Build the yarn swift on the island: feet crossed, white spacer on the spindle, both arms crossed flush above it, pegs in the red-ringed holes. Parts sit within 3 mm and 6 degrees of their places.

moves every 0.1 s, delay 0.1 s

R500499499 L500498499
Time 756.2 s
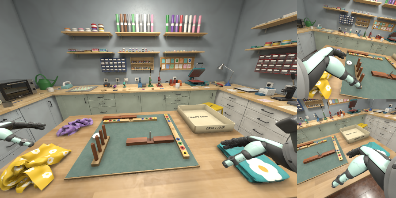C521 R552559300433567531558521579081t513490603i518589604m503590605e629561246 L405555316569558543551502414081t513510603i518411604m503411605e366583227 E504510

hold
L501498502502501502500
L502498508505501505500
L503498514508502508500
L504497519511503512500
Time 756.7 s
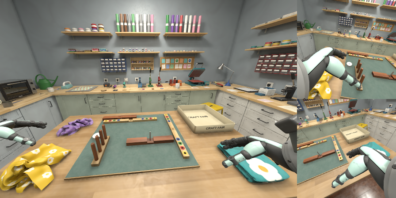C521 R552559300433567531558521579081t513490603i518589604m503590605e629561246 L405555318567559544550507414081t513510603i518411604m503411605e366583228 E504510

L506495524514503517500e502501516
L508494529516504521500
R501498498 L512491532519505526500
L516488535523505531500
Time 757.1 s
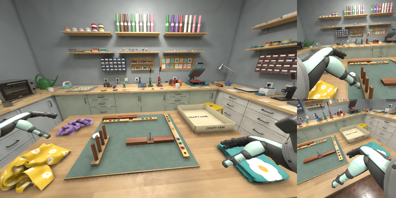C521 R552559300433567531558521579081t513490603i518589604m503590605e629561246 L407554329555565553540535415081t513510603i518411604m503410605e368583236 E504510

L521485536526505536500e508500530
L528481536529505542500e509496532
L536477533532505547500e512494535
L544472529536505552500e513492536
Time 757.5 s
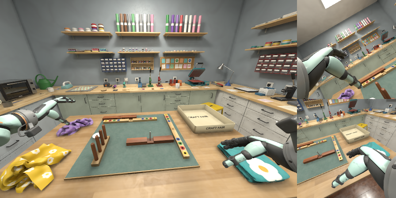C521 R552559299433567531558521579081t513490603i518589604m503590605e629561246 L415548346524562574501576436081t513510603i518411604m503410605e371582249 E504510

L553469523540504557500e515488537
L562468515543503560500
L570468506546503563500
L577473495550503564500
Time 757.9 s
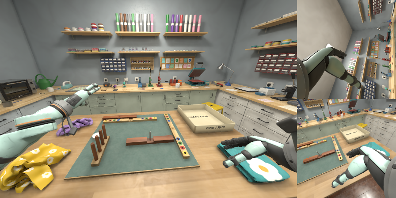C521 R552559299433567531558521579081t513490603i518589604m503590605e629560246 L437534358492515599430569484081t513510603i518411604m503410605e377577265 E504510

L581481485554504565500
L581493478556504565500
L577508474558505564500
L568523473558507563500
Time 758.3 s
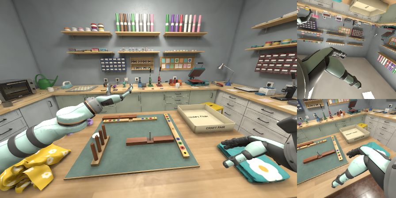C521 R552559299433567531558521579081t513490603i518589604m503590605e629560246 L472524352520440578403477508081t513510603i518411604m503410605e385565278 E504510

L555537476557509563500e518462514
L538547482555510562500e517463510
L520552491551511560500e515464506
L503552500547512557500e513467503
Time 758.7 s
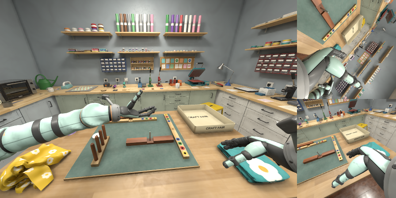C521 R552559299433567531558521579081t513490603i518589604m503590605e629561246 L499541341586452515459416463081t513510603i518411604m503410605e392548284 E504510

L488547507542512555500e513467500
L475539513537511552500e511470498
L466529518531510548500e510474497
L462520519526508543500e509476496
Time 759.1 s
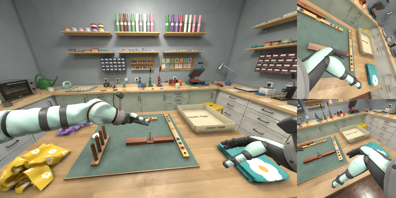C521 R552559299433567531558521579081t513490603i518589604m503590605e629561246 L495565343594533490510446416081t513510603i518411604m503410605e396534283 E504510

L462512518522506537500e508480496
L464505516517504532500e506484496
L469501513512503526500e506487497
L478498509509502518500
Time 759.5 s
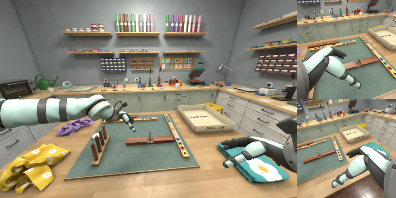C521 R552559299433567531558521579081t513490603i518589604m503590605e629561246 L477573352559581502521487403081t513510603i518411604m503410605e399526281 E504510

L486498505505501511500
L493498502502500505500
L499498500501500502500
hold
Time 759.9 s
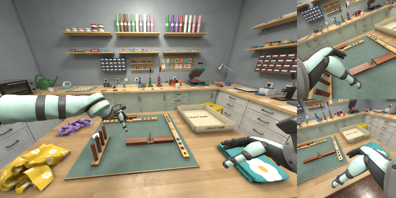C521 R552559299433567531558521579081t513490603i518589604m503590605e629561246 L469574356543590508520500402081t513510603i518411604m503410605e400523280 E504510

hold
hold
hold
L499498498
L499497497
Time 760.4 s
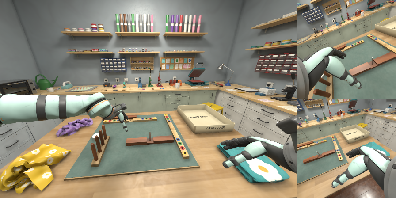C521 R552559299433567531558521579081t513490603i518589604m503590605e629561246 L470574356542590508520500402081t513510603i518411604m503410605e400522280 E504510

hold
hold
hold
B502503499
B508510497
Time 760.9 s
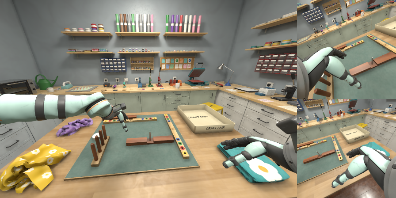C521 R552559299433567531558521579081t513490603i518589604m503590605e629561246 L470573355542590508520500402081t513510603i518411604m503410605e400522280 E504510

B516519495
B524528492
B530536489
B535541488
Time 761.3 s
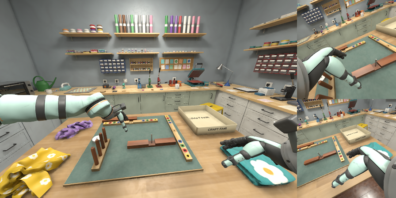C520 R551559300432567531558521579081t513490603i518589604m503590605e627561248 L469573356542591509520500402081t513510603i518411604m503410605e398523282 E504510

B538545487
B540547486
B540548486
B538545487
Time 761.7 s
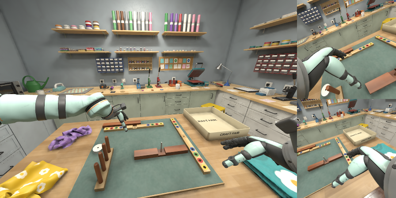C521 R552559300433567531558521579081t513490603i518589604m503590605e629561246 L470573356542590508520500402081t513510603i518411604m503410605e400522280 E504510

B535541488
B530536490
B524529492
B516520494
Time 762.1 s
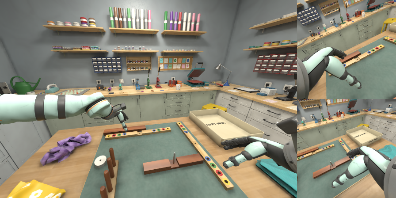C521 R552559299433567531558521579081t513490603i518589604m503590605e630561245 L470573355542590508520500402081t513510603i518411604m503410605e401522279 E504510

B509511497
hold
hold
hold
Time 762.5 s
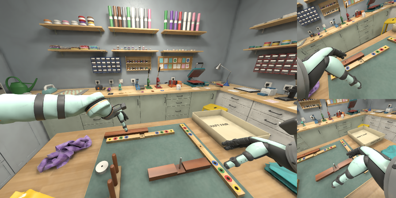C521 R552559299433567531558521579081t513490603i518589604m503590605e630561244 L470573355542590508520500402081t513510603i518411604m503410605e401522279 E504510

hold
hold
hold
hold
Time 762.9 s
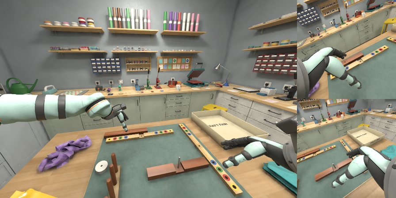C521 R552559299433567531558521579081t513490603i518589604m503590605e629561246 L470573356542590508520500402081t513510603i518411604m503410605e400522280 E504510

hold
hold
hold
E497509
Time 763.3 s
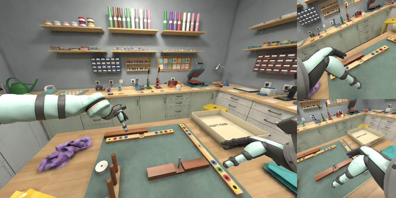C521 R551559299433567531558521579081t513490603i518589604m503590605e629561246 L470573355542590508520500402081t513510603i518411604m503410605e400522280 E504510

E490533
E480563
E472586
E471590
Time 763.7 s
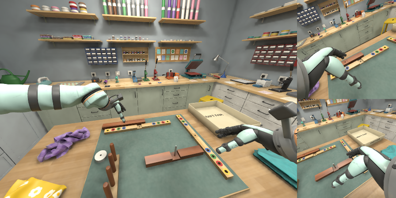C527 R549556302432567529555521581081t513490603i518589604m503590605e628558251 L465570355542590510523500403081t513510603i518411604m503410605e398519276 E502516

E477572
hold
hold
hold
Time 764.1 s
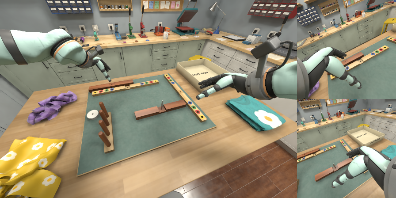C546 R540549309429567521546521586081t513490603i518589604m503590605e624550267 L451563353540590514533500406081t513510603i518411604m503410605e393512268 E496535

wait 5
Li501500500
Lm501500500
Li502500500
Lm502500500
hold
hold
hold
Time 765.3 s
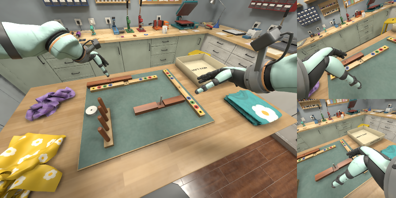C548 R540548310429567521546521586081t513490603i519589604m504590605e624550268 L450562353540590515534500406081t513510603i520411604m506410605e393511268 E495537

hold
hold
hold
Ri501500500m501500500
Ri502500500m502500500
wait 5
L509502496t500496501i500508501m500505500
L519506493t500490501i500513501m500511500
L530509489500500501500t500488501i500513500m500512500
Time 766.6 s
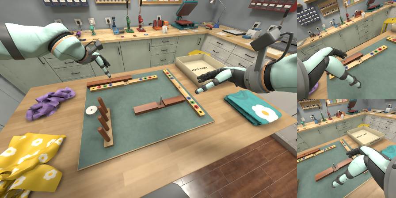C548 R540548310429567521546521586081t513490603i520589604m505590605e624550268 L453563352540590515534500406080t513508604i520416605m506413605e393511268 E495537

L540512487499500502500t500488500i500504500m500512500
L546514485t500496500i500504500m500505500
L547515484500501501500t500496500m500504500
L547516484500501502500t500494500i500505500m500503500
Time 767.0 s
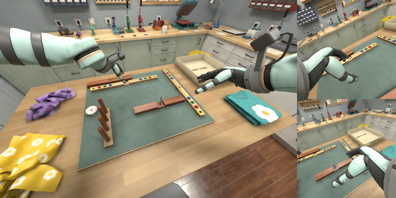C548 R540548310429567521546521586081t513490603i520589604m505590605e624550268 L471570347538591514534500406058t513496605i520426605m505426605e402510275 E495537

L547516484t500498500i500501500m500502500
L547515484499500501500t500495500i500503500m500503500
L546515484499500501500t500501500i500499500m499500500
L544515485500500501500i500499500m500499500e543503514
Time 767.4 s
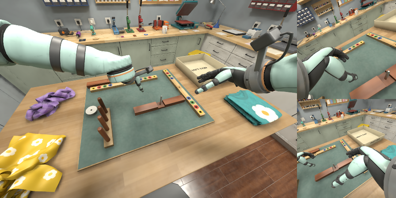C548 R540548310429567521546521586081t513490603i520589604m505590605e624550268 L492577340536592513534500406050t513492605i520429605m505429605e418510284 E495537

L539513487500501501500m500499500
L528512490
L515512493500500500500
L506509496
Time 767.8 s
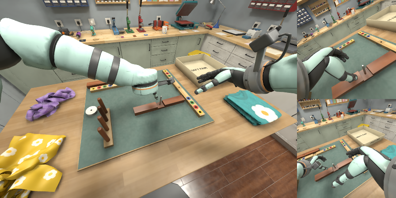C548 R540549310429567521546521586081t513490603i520589604m505590605e623550268 L507584336534593512533500406053t513493605i520428605m505428605e433512289 E495537

L500505498
L499502499
L499500499
hold
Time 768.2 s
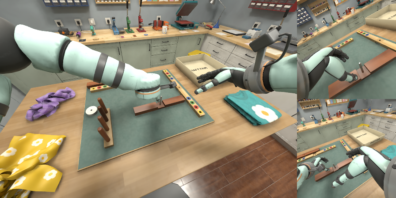C548 R540549310429567521546521586081t513490603i520589604m505590605e624550268 L509587335534593512533500406053t513493605i520428605m505428605e436514290 E495537

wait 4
L498498499
hold
hold
hold
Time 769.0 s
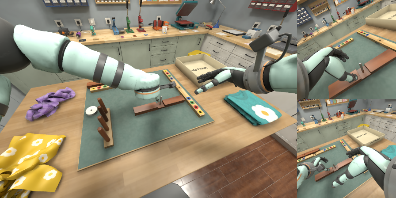C548 R540549310429567521545521586081t513490603i520589604m505590605e624550268 L508587335534593512533500406053t513493605i520428605m505428605e436514290 E495537

L499508499
L499519500
L499528500
L500533499
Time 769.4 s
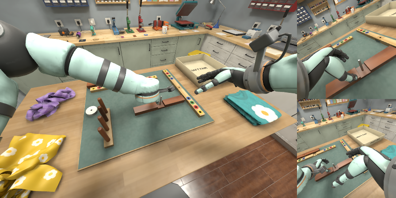C548 R540549310429567521546521586081t513490603i520589604m505590605e624550268 L508593336534593512533500406053t513493605i520428605m505428605e437517291 E495537

L500529499500500500500
L499521498t500498500i500503500m500503500
L498512498t500495500i500505500m500505500
L499505499m500505500
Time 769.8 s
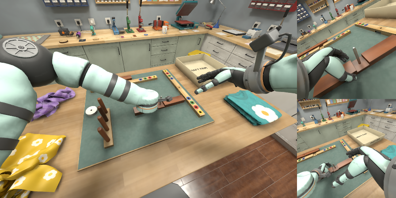C548 R540549310429567521546522586081t513490603i520589604m505590605e624550268 L508605335534593512533500406051t513493605i520429605m505429605e439525294 E495537

L499502499t500496500i500505500m500505500
Lt500496500i500505500m500505500
L499498499t500496500i500505500m500505500
Lt500496500i500505500m500505500
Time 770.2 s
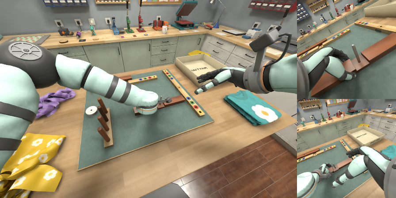C548 R540549310429567521545521586081t513490603i520589604m505590605e624550268 L508606336534593512533500406039t513488605i520436605m505436605e439526295 E495537

Lt500501500i500502500m500501500
Lt500493499i500503499m500503499
Lt501485497i499506499m500506498
Lt501479495i499508498m500508497
L499498499500499500500t501481496i499509498m500508497
L498496500500497500500t502481496i499511498m500510497
L498494501500494500500m500511497
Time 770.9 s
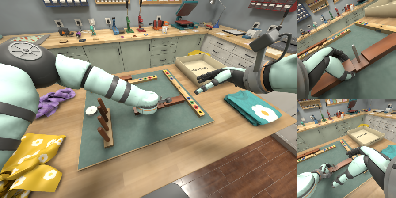C548 R540549310429567521545521586081t513490603i520589604m505590605e624550268 L508606336534593512534500406035t513485604i520438605m505437605e439526295 E495537

L497495502500490500500
L497497502500486500500
L497498503500485500500
L497498504500485500500
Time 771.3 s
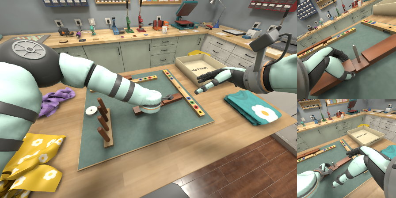C548 R540549310429567521546521586081t513490603i520589604m505590605e624550268 L507605337532593517547500412035t512485604i520438605m506438605e443525294 E495537

L497498504500485500500
L497498504501485500500
L498498504500485500500
L498498504500485500500
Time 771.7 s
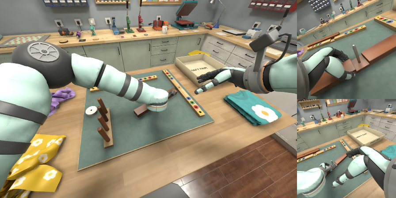C548 R540549310429567521546521586081t513490603i520589604m505590605e624550268 L506605339527593524566500425035t512485604i520438605m506438605e449526294 E495537

L498498504500485500500
L498498504500485500500
L499498505501485500500
L499497506501485500500
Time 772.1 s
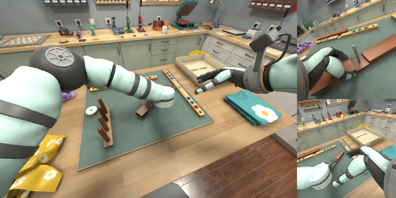C548 R540549310429567521546521586081t513490603i520589604m505590605e624550268 L506605342521593529582499442035t512485604i520438605m506438605e455528294 E495537

L499498505500485500500
L499498505500486500500t503480496m499510497
L499498505501488500500
L499498504501490500500
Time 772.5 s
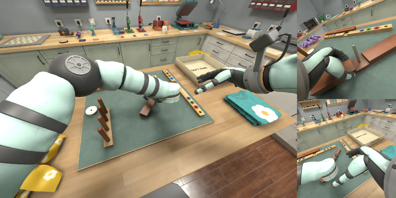C548 R540549310429567521546521586081t513490603i520589604m505590605e623550268 L505605345514593533593500462035t512486604i520438605m506438605e462531293 E495537

L499499502500493500500
L499500500500496500500
hold
L499499499
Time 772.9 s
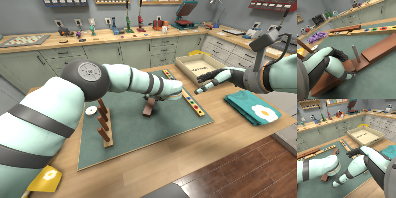C548 R540549310429567521546521586081t513490603i520589604m505590605e623550268 L505606347510593535596500473035t513486604i520438605m505438605e466533292 E495537

L499499499
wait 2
L499499499t501490498i500505499m500505499
Lt499500500i500501500m500501500
Lt500501500i500499500m500499500
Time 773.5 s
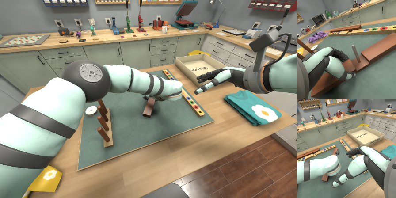C548 R540549310429567521545521586081t513490603i520589604m505590605e623550268 L505606347510593535596500473036t513487604i520438605m505438605e466534292 E495537

Lt500501500i500498500m500498500
Lt500501500i500497500m500497500
Lt500502500i500497500m500497500
Lt500506500i500492500m500492500
Lt500505500
Lt500503500
hold
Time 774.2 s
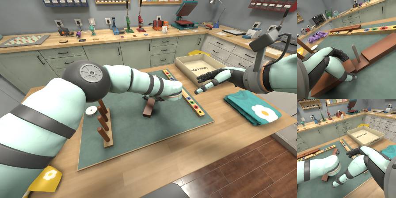C548 R540549310429567521545521586081t513490603i520589604m505590605e623550268 L505606347510593535596500473050t513492605i520430605m505430605e466534292 E495537

hold
hold
R498499500499502499500t500505501i500492501m500494500 L499490499
R496500501497503498500t500511501i500487501m500489500 L499481499
R495501502495505497500t500508501i500494500m500488500 L498473499
